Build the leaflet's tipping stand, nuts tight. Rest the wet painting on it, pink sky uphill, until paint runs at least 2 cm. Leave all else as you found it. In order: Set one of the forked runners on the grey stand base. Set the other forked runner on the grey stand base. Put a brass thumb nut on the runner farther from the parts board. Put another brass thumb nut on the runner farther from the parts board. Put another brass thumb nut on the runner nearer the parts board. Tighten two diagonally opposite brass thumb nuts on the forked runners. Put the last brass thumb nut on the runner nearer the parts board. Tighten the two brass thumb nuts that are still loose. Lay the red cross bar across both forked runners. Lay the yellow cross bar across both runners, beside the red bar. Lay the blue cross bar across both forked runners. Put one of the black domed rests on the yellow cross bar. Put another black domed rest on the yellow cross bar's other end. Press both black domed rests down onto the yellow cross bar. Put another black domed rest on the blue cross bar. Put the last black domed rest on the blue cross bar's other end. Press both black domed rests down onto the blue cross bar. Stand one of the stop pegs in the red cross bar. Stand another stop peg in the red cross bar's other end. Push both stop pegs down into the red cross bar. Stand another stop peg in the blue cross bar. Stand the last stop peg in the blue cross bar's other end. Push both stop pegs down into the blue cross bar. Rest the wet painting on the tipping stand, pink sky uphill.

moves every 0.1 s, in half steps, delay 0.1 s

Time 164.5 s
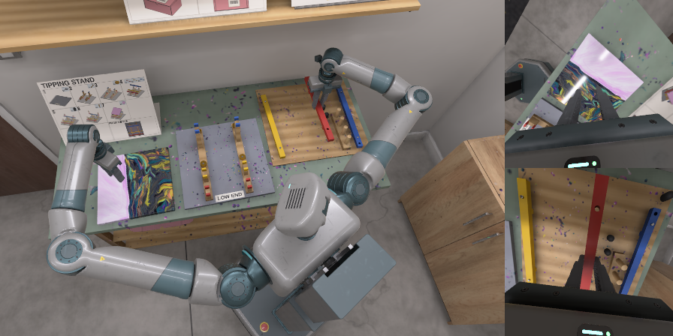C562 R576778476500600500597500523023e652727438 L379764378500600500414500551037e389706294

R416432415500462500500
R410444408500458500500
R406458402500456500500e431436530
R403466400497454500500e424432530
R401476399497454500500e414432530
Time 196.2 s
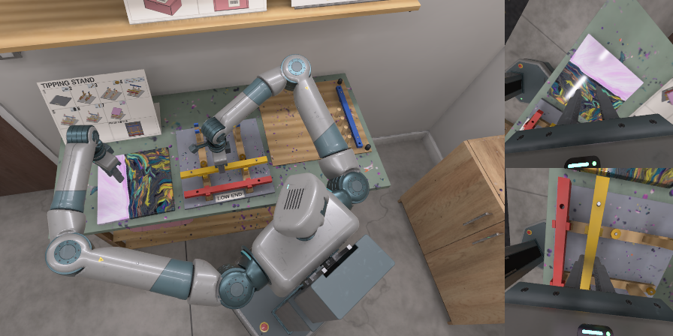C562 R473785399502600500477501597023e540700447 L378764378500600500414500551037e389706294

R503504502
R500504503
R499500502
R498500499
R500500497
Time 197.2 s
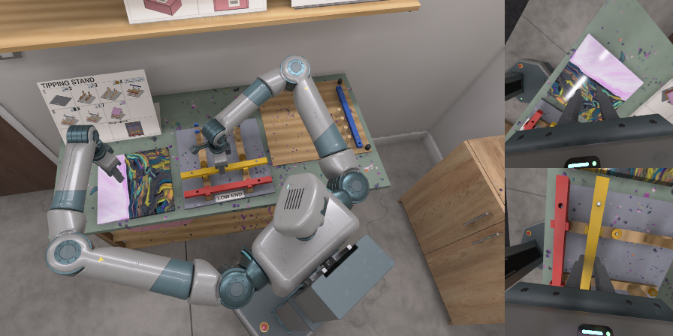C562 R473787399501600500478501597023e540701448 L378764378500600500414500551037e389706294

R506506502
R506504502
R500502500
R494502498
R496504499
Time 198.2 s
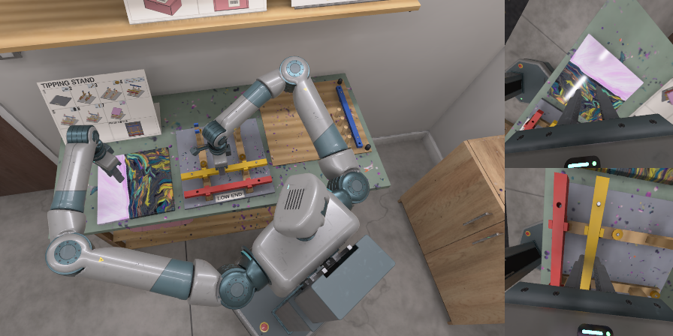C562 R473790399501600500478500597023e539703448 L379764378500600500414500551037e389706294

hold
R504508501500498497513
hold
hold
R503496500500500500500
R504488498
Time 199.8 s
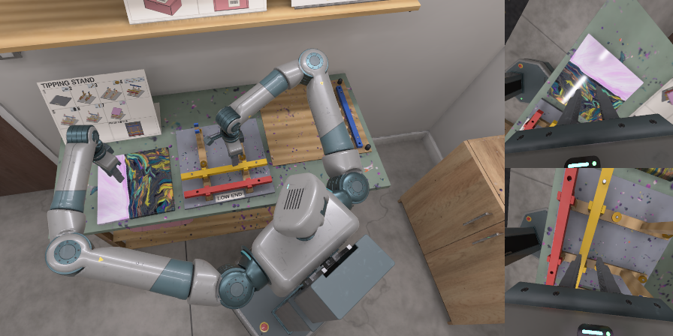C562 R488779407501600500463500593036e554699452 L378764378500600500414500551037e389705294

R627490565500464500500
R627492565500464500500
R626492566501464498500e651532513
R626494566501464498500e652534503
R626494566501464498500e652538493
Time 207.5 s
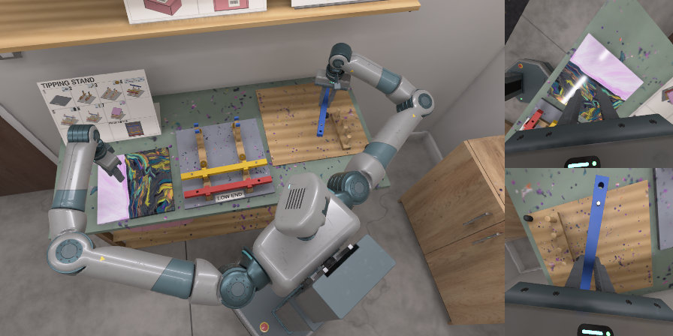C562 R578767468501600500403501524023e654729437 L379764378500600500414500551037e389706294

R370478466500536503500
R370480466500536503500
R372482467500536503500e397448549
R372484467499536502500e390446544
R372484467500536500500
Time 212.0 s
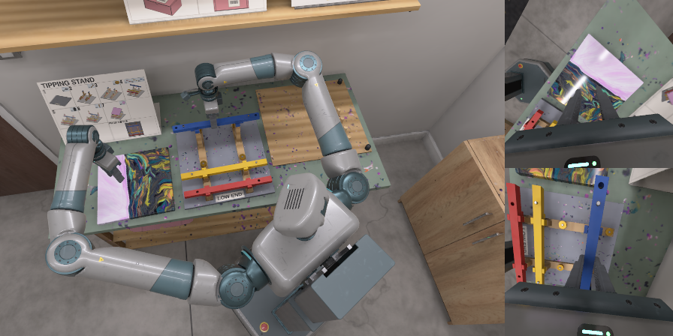C562 R464767441500600499479501598023e549700451 L378764378500600500414500551037e389706294

R504502498
R503506500
R503508500
R503508500
R506506499
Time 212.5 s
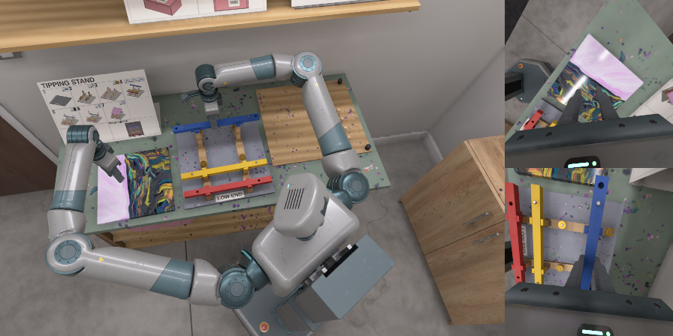C562 R464768441500600500479500598023e549701451 L378764378500600500414500551037e389706294

hold
R503500500
R498500499
R501502498
R503506500
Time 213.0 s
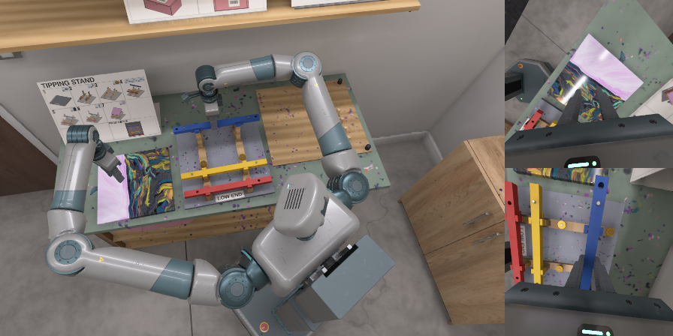C562 R464769441500600499479500598023e549701452 L379764378500600500414500551037e389706294

R506508499
R506508499e496500499
hold
R503500500
hold
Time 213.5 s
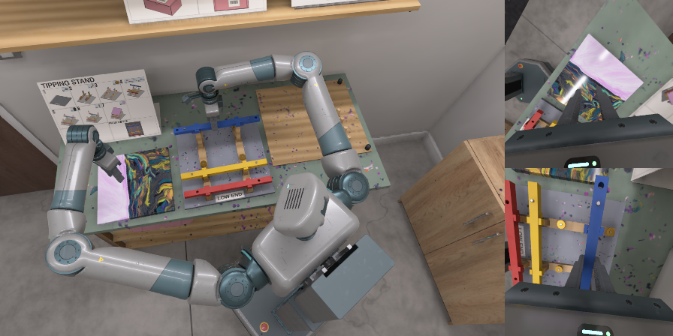C562 R465771441500600500479500598023e549701452 L378764378500600500414500551037e389705294

hold
R501502498500500500513
hold
R503500500
hold
R503490500
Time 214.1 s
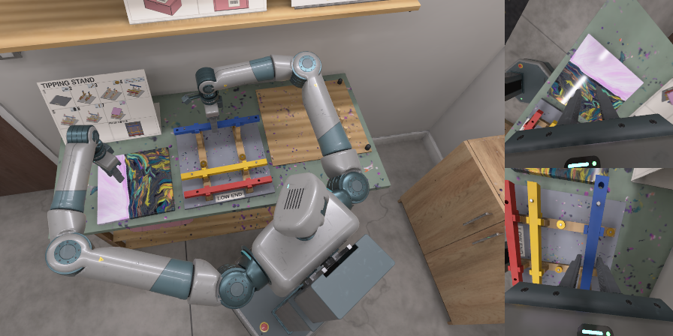C562 R464771441500600500479500598036e549701452 L378764378500600500414500551037e389706294

R503478500
R503462500
R503446500
R516440502
R537444511
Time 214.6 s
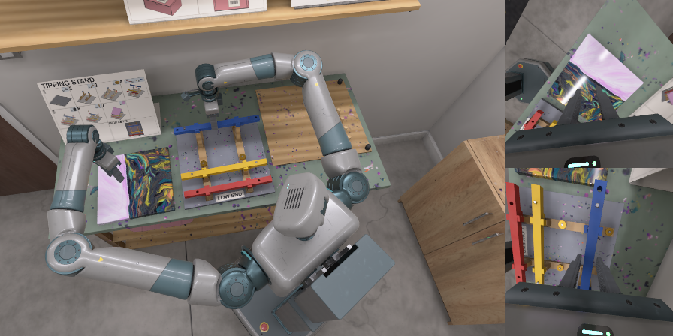C562 R464766441500600500479500598036e549699451 L378764378500600500414500551037e389706294

R570458521
R601476532
R624490540
R634500542e623510527
R637506542500500500496e625514521
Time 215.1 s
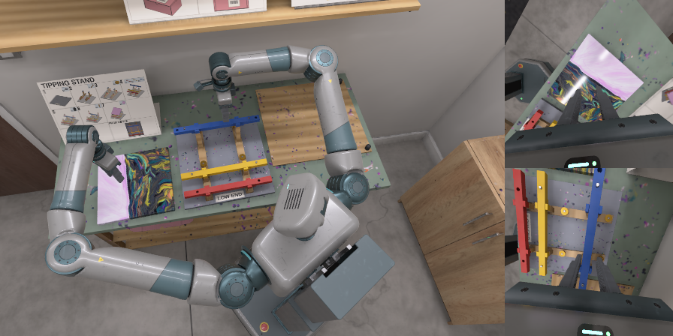C562 R479758445500600500479500598036e564696454 L378764378500600500414500551037e389706294

R636510539
R636516539
R635520541
R634524542
R634528542500500497500e622540493
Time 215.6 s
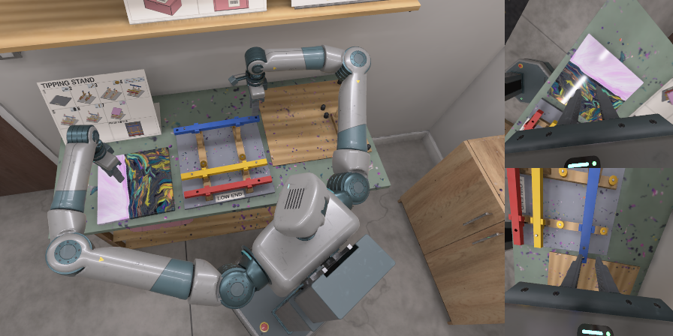C562 R508761454499600500479500598032e594701457 L379764378500600500414500551037e389706294

R634532540e619542486
R632536538e616546481
R632538538e612550475
R631542540
R629544539
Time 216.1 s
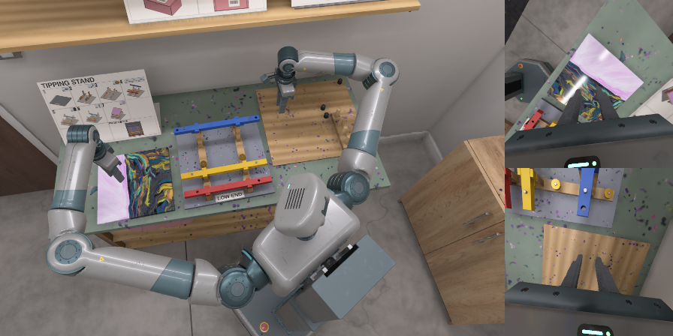C562 R536768463500600500479500598032e621711454 L379764378500600500414500551037e389706294

R628548538
R628550538
R626550539
R625552538
R623554537
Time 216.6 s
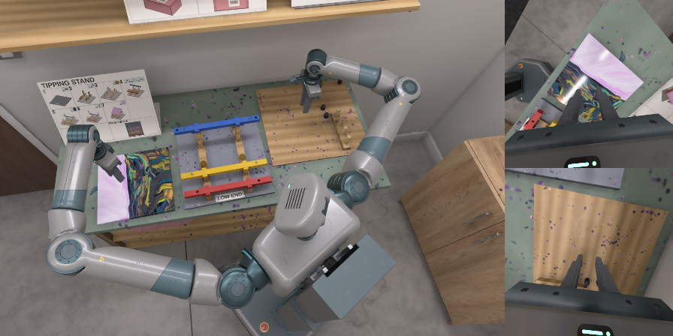C562 R564779472500600500479500598032e644724444 L379764378500600500414500551037e389706294

R619556536
R611556533
R592550525
R565540517
R537526511
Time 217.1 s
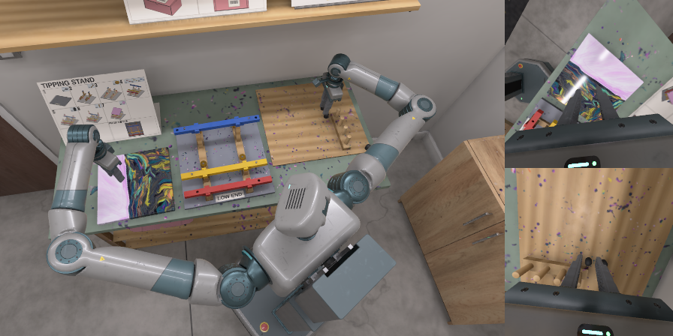C562 R588791480500600499479501598032e659734433 L379764378500600500414500551037e389706294

R518512503
hold
hold
hold
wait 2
R497496498
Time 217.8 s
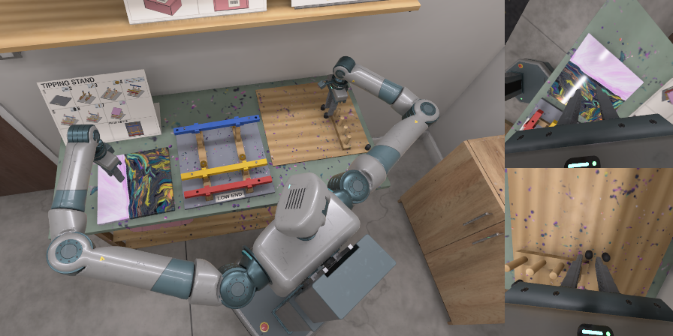C562 R593795481500600500479500598032e661736431 L379764378500600500414500551037e389706294

R495496496
hold
hold
hold
R498506496
R498516496
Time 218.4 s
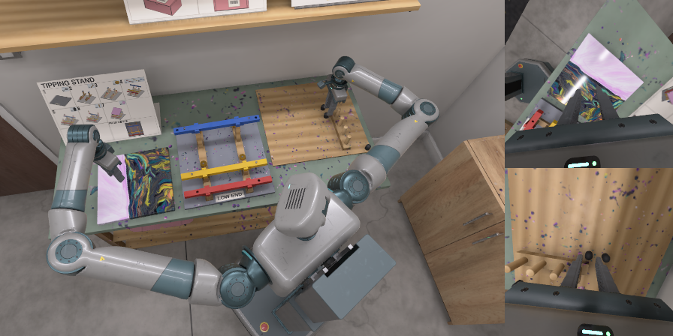C562 R593794481500600500479500598032e661736431 L379764378500600500414500551037e389706294

R498532496
R500542497
R500540497
R500530497
R500516497
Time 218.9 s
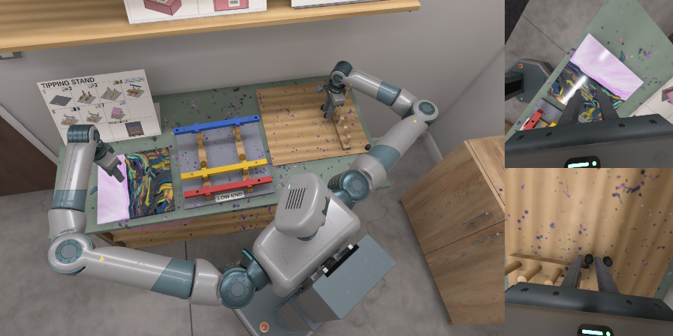C562 R592801481500600499479501598032e661737431 L379764378500600500414500551037e389706294

hold
hold
hold
R500498497502500501468
hold
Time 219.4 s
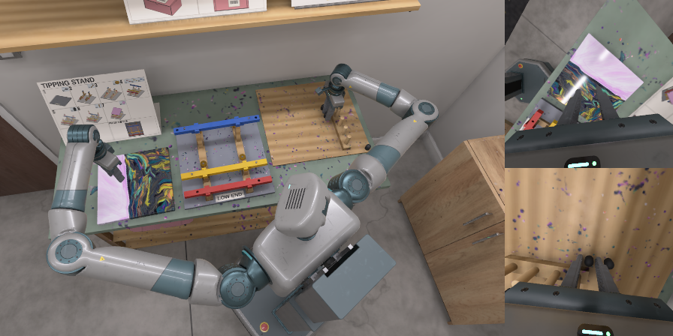C562 R592804481500600500479500598032e661737431 L379764378500600500414500551037e389706294

hold
R500498497500500500500
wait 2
R500484497
R495468496500498500500
R481440488500494500500
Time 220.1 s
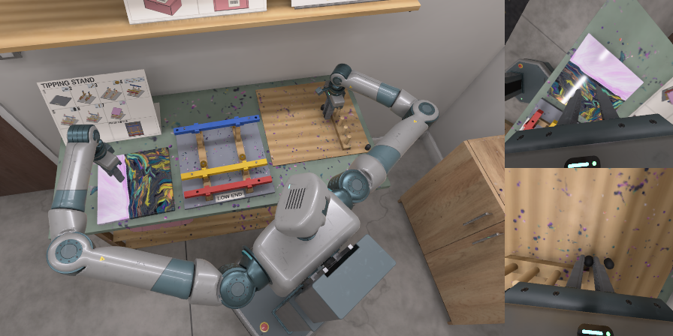C562 R592803481500600500479500598021e661737430 L379764378500600500414500551037e389706294

R463420476500488500500
R436412461500482500500
R413416449500474500500e453460542 Le499504504
R398428439498470499500
R390438433500466500500
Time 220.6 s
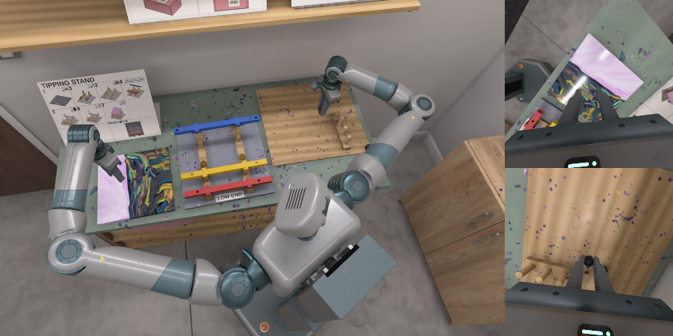C562 R581787474500600500467500594021e657733435 L379764378500600500414500551037e389706294

R385452429500466500500
R384460428500464500500
R381468429499464502500e407444552
R379472427499464502500e401442550
R379476427499464502500e391442547
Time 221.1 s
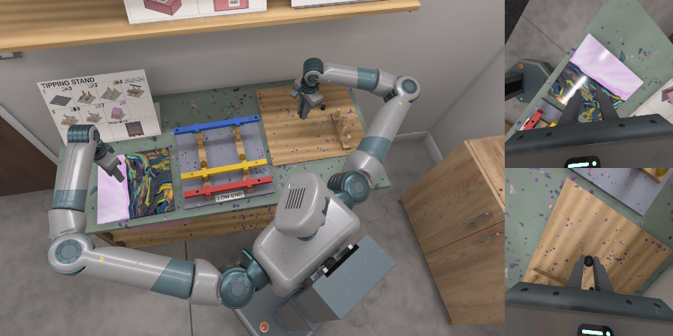C562 R556778460500600501444500583021e641722446 L379764378500600500414500551037e389706294

R379478427499464502500e386446543
R379484427499462502500
R378486426499462502500
R378488426499462502500
R378490426499464502500e362462522
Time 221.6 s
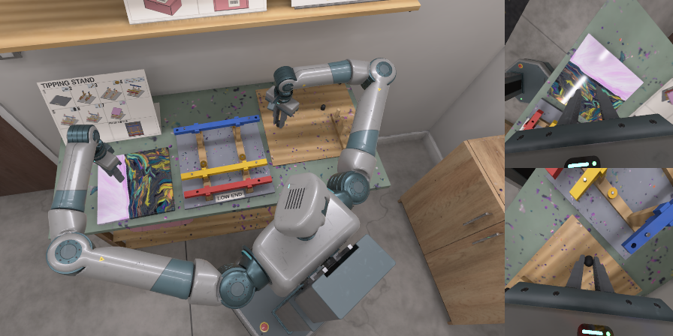C562 R529774445501600500423500564021e616711455 L379764378500600500414500551037e389706294

R379490427499464502500e359464513
R379492427499464502500e357470506
R379494427499462502500e356478500
R379496427499462502500e354484493
R379498427500462503500e355488485
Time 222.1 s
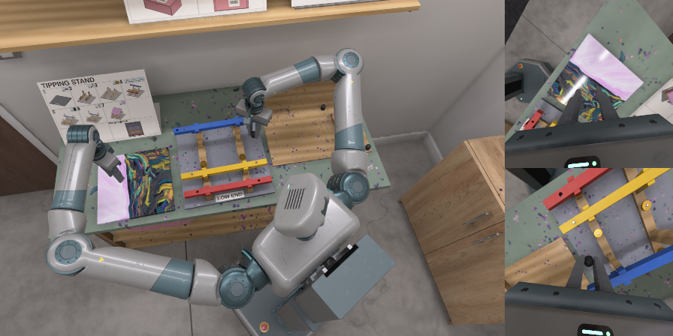C562 R503772430501600500409501541021e586703458 L379764378500600500414500551037e389706294

R379498427500464503500e357494479
R379500427500464503500e358500471
R379500427499464502500e361500464
R379504427499462502500
R381506429499462502500
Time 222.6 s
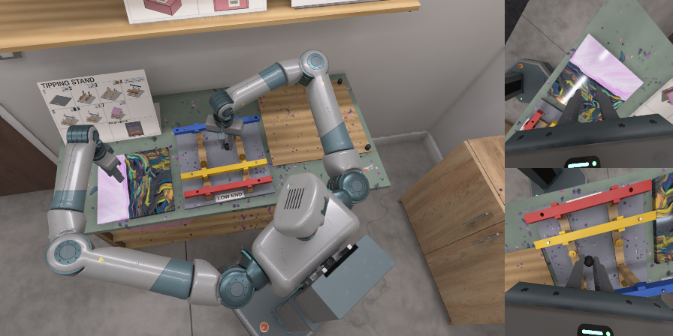C562 R476773415501600500401501514021e555701453 L378764378500600500414500551037e389706294

R381508429500462503500
R382510430500464503500
R390518433500466503500
R402522440500470503500
R427526457500478503500e427522454
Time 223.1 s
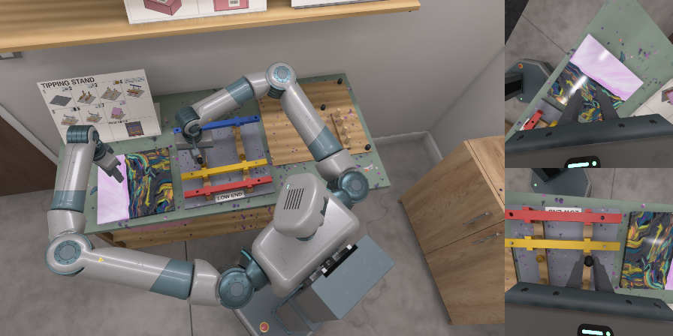C562 R450775400501600500401501487021e527704442 L378764378500600500414500551037e389706294

R455524473500486503500
R480516487
hold
hold
hold
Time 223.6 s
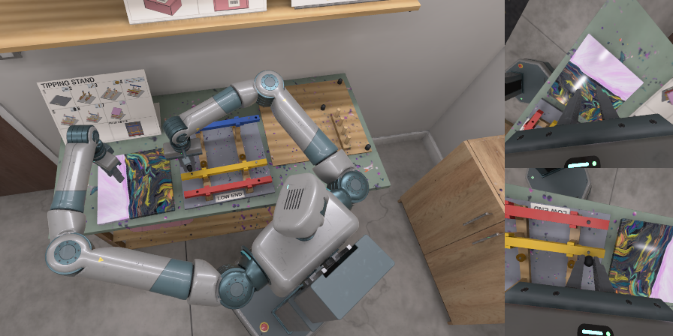C562 R442779395500600500402500479021e517707436 L379764378500600500414500551037e389706294

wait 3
R506500502
hold
hold
R504498501
hold
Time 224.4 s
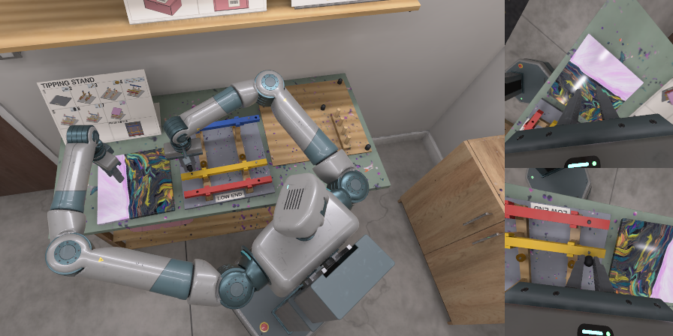C562 R443780396500600500402500479021e518707436 L378764378500600500414500551037e389706294

hold
R506500492
R507504485
R509510482
R508512483
R506514489
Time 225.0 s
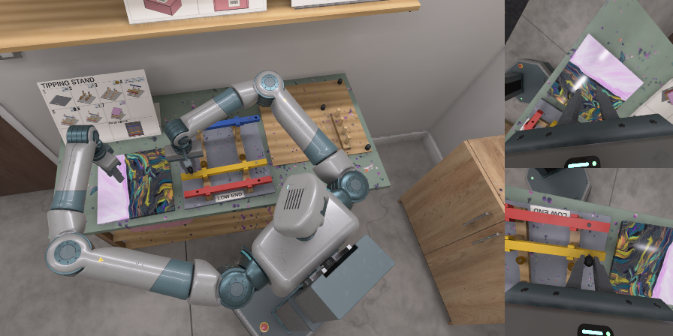C562 R443781393500600500402500479021e517708436 L378764378500600500414500551037e389706294

R505514494
hold
R503504500
hold
R501500498
hold
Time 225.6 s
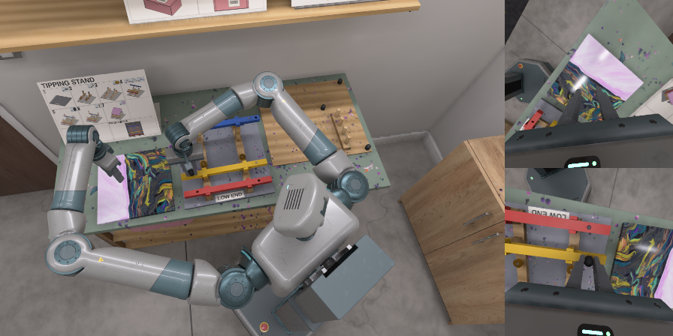C562 R444783392500600500402500479021e517709436 L378764378500600500414500551037e389706294

R504500498
hold
R506500502
R504500501
R503502500
hold
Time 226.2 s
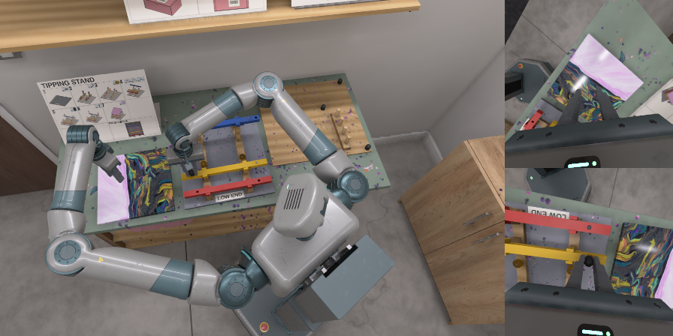C562 R444784392500600500402500479021e517709436 L378764378500600500414500551037e389706294

hold
hold
R503498500500500500511
hold
hold
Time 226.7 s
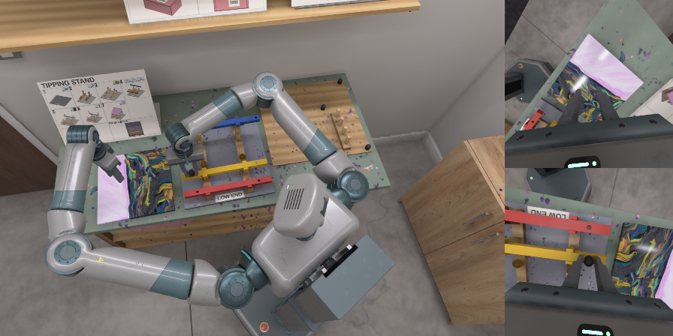C562 R444784392500600500402500479032e517709436 L378764378500600500414500551037e389706294

hold
R503496500
R503486500
R503472500
R503454500
R506444502
R515444507
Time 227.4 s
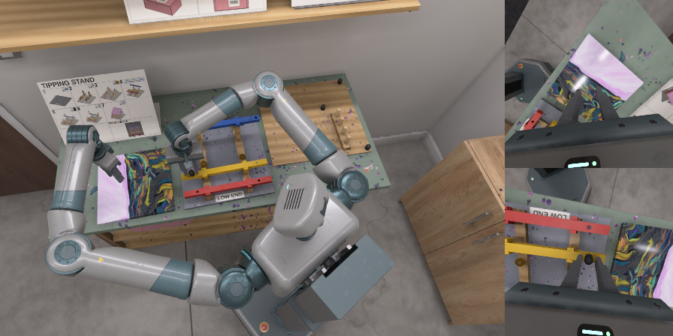C562 R443781392500600500402500479032e517708435 L378764378500600500414500551037e389706294

R529450518
R556456538
R581462555
R600466567e597482557
R609468574
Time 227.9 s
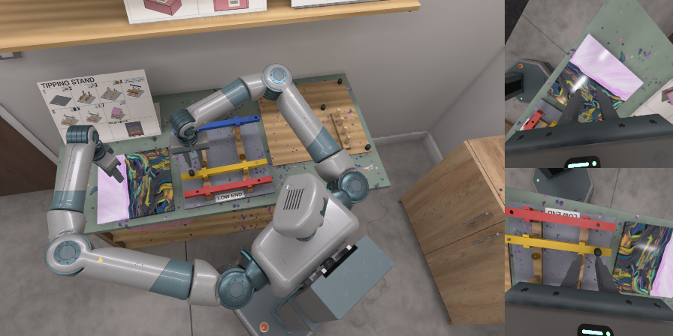C562 R451770398500600500402500479032e526702440 L378764378500600500414500551037e389706294

R614474575
R614478575
R614482575e620504547
R614484578e622506541
R616488579e624510535
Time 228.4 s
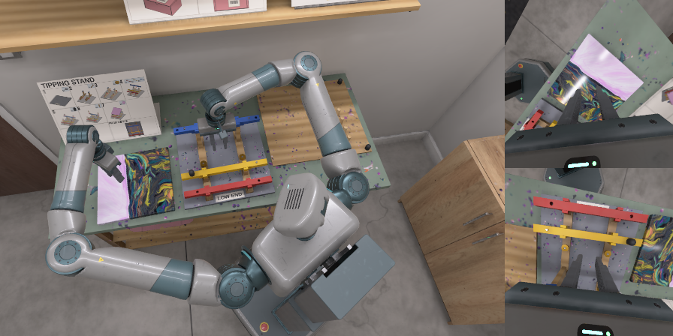C562 R474765414499600500402499479032e551700452 L378764378500600500414500551037e389706294

R617490577e625516531
R615492576e624522525
R615492576e625522518
R614492578e625524511
R614494578e623526504
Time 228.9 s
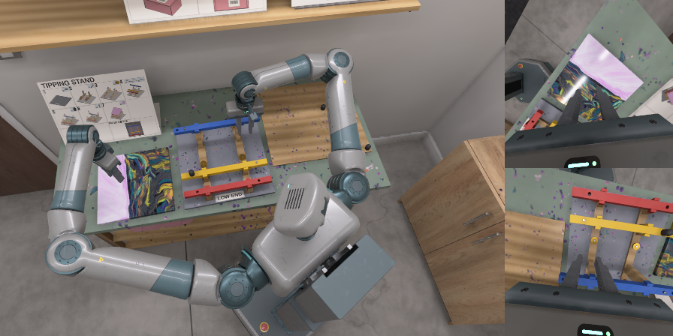C562 R499763430499600500402499479032e579703458 L379764378500600500414500551037e389706294

R615496576e622530498
R615498576e619532493
R614500578e615534488
R614502578
R614502575
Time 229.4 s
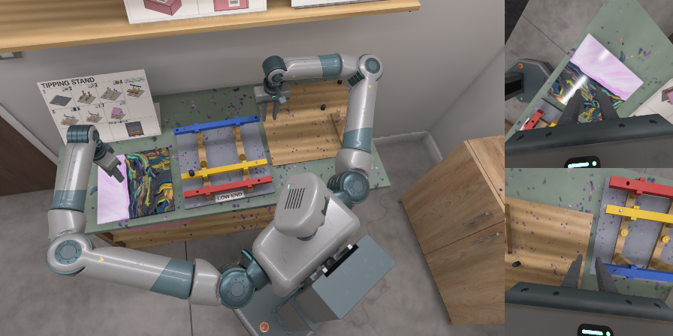C562 R523763447499600499402499479032e607710458 L379764378500600500414500551037e389706294

R614504575
R614506575
R614510575e584534469
R613514577e581534467
R611518575e574532466
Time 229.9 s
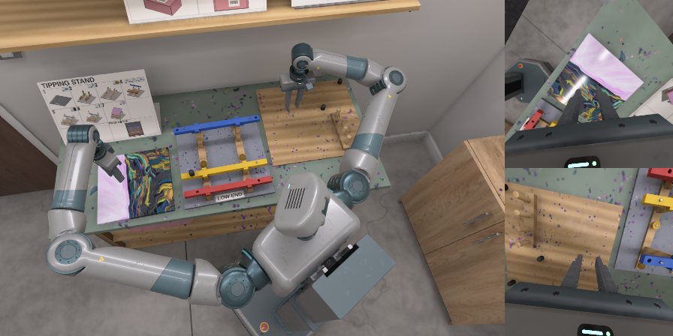C562 R548764464500600499402499479032e629718452 L379764378500600500414500551037e389706294

R611524575e570534465
R611530573
R608540570
R603550569
R597564564
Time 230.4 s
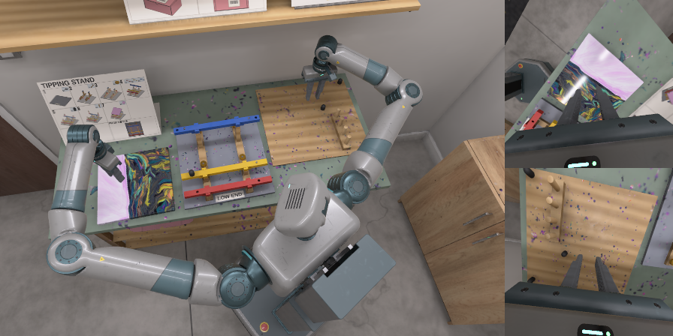C562 R571770480499600499402499479032e645726444 L379764378500600500414500551037e389706294

R587576557
R569588545
R550592533
R529578518
R515554507
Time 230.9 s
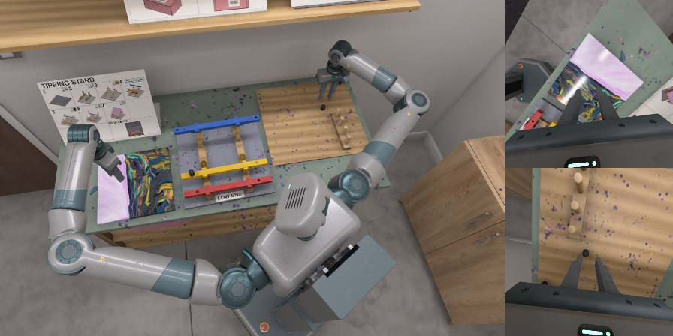C562 R589787492500600499402500479032e653733438 L379764378500600500414500551037e389706294

R504528501
hold
hold
hold
hold
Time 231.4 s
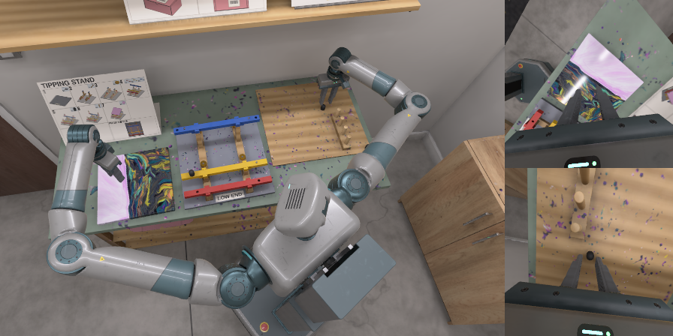C562 R591794493500600500402500479032e654734437 L379764378500600500414500551037e389706294

hold
hold
R496496495
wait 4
R498506496
R498516496
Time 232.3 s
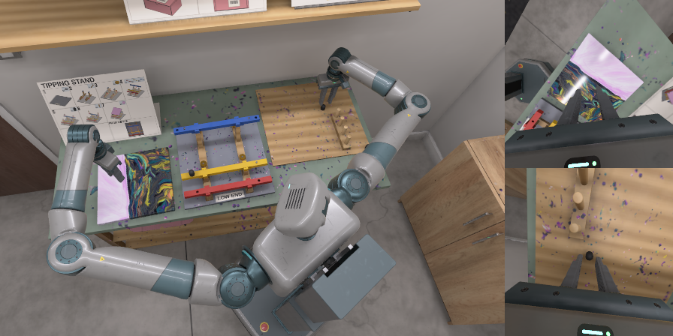C562 R590794493500600500402500479032e654734437 L379764378500600500414500551037e389706294

R498532496
R500542497
R500540497
R500530497
R500516497
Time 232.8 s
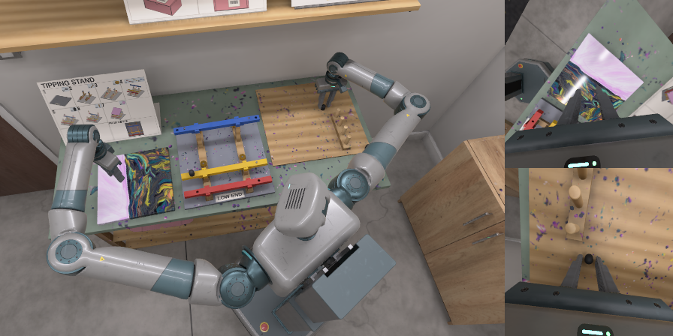C562 R590801493500600499402500479032e654735437 L379764378500600500414500551037e389706294

hold
hold
hold
R501498498502500501468
hold
hold
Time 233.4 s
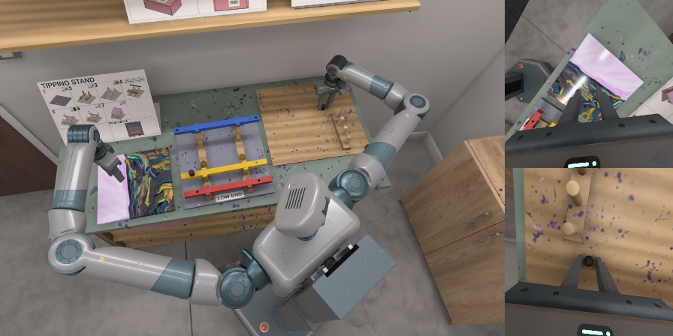C562 R590804493500600500402500479032e654736437 L379764378500600500414500551037e389706294

R500496497
hold
hold
hold
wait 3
R496488495
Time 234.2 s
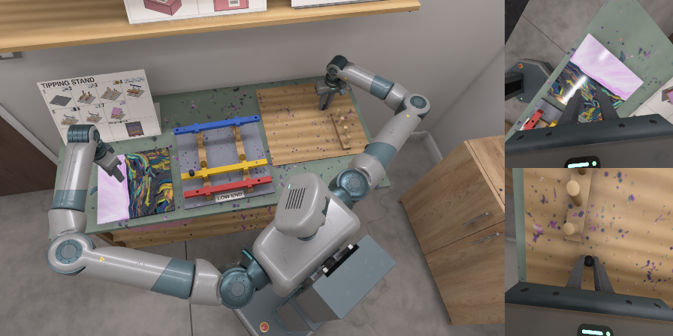C562 R590804493499600500402499479021e655736437 L379764378500600500414500551037e389706294

R491476488
R475466470
R453460449
R432458428e478486516
R417456414e470482522
